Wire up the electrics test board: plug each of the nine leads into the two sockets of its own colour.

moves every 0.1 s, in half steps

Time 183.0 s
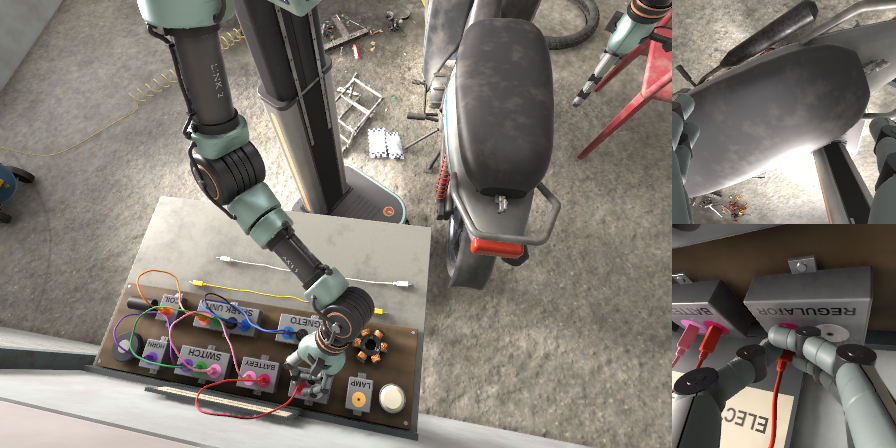C565 R468695246455576453587527458000t500490644i512498642m488513647e445624330 L628656398500600500436500423126t500575645i512426647m488426647e569620447

R500494504t500497500i500504500m500503500
R502490506t500492500i500513502m500507499
R511480511t500491501i500517504m500508499
R520466518501500497500i500516504m500505500
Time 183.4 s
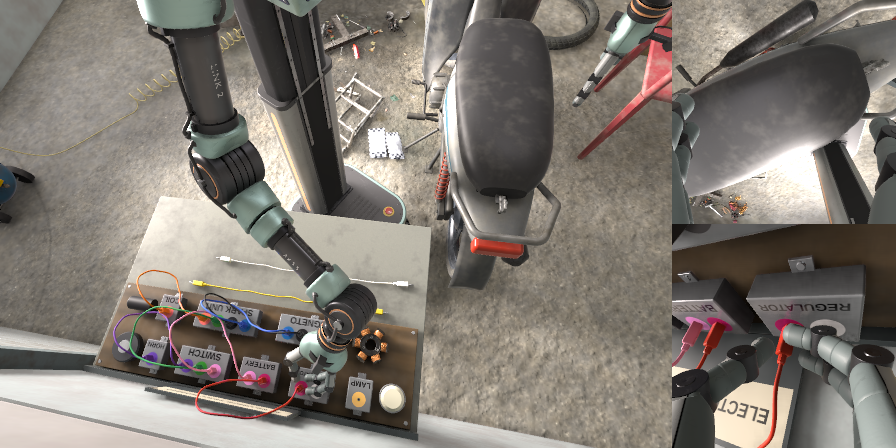C565 R470693248455576453587527459015t500483645i512510644m488520646e445624331 L628656399500600500436500423126t500575645i512426647m488426647e569620447

R531448529502504489500t500496501i500511503m500501500
R540436536505508474500
R552428544509512458500t500498500i500503501
R561428551515514445500t500499500i500502500
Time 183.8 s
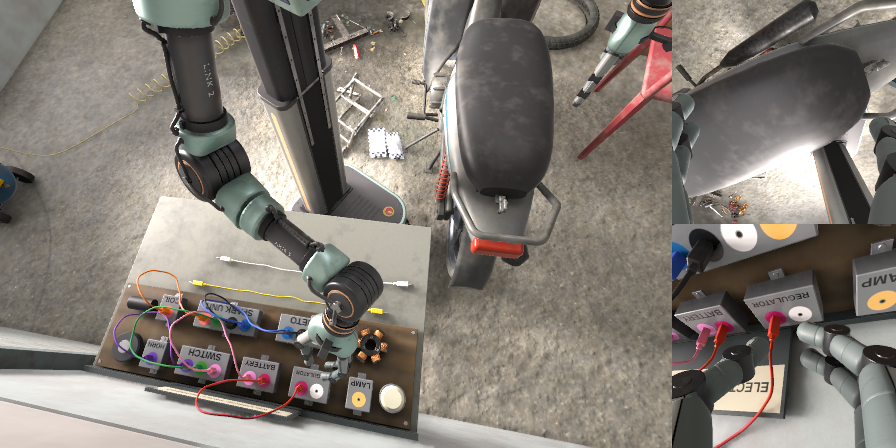C565 R478682255467584458588513455022t500480645i512518646m488520647e438623332 L628656399500600500436500423126t500575645i512426647m488426647e569620447

R568436559516512438500
R573450566520510436500i500501500
R574472574523510437500
R574490580525510439500
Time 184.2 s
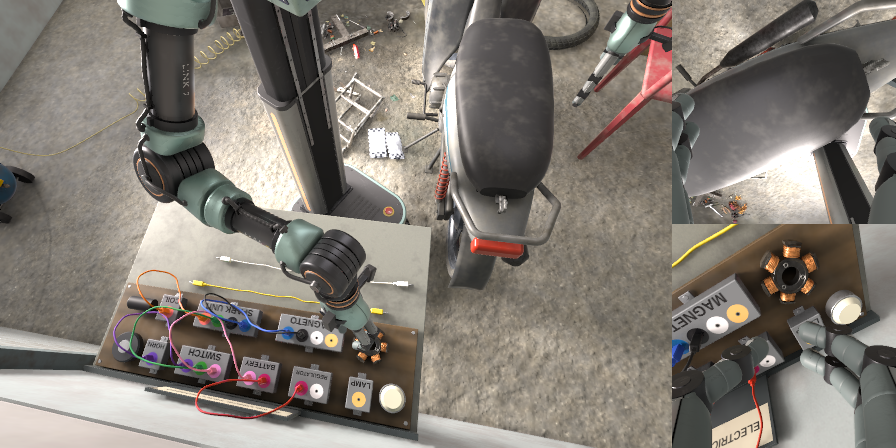C565 R494672268504596471583480448023t500480645i512519646m488520647e425618329 L628656399500600500436500423126t500575645i512426647m488426647e569620447

R572512586528512440500
R569528589530514439500
R563548589532516438500
R557562585532520440500
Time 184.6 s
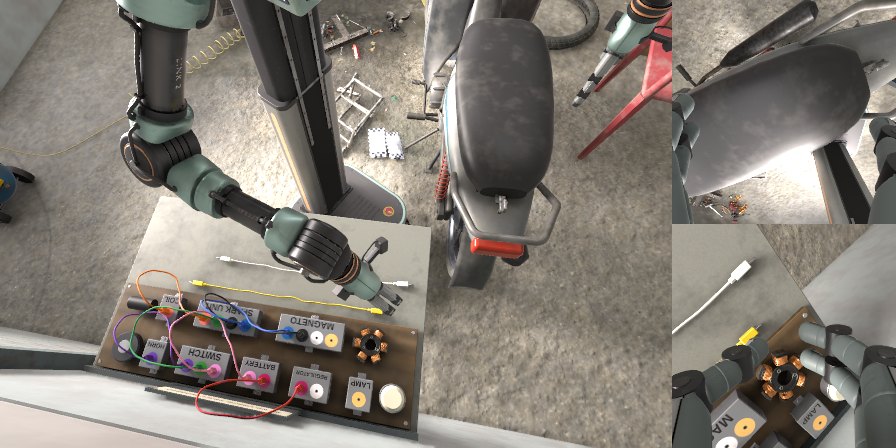C565 R512679289547587489561459432023t500480645i512519646m488520647e418617336 L628656399500600500436500423126t500575645i512426647m488426647e569620447

R550578577533528442500
R541588566533532446500
R527586547527532455500
R513572527519528467500
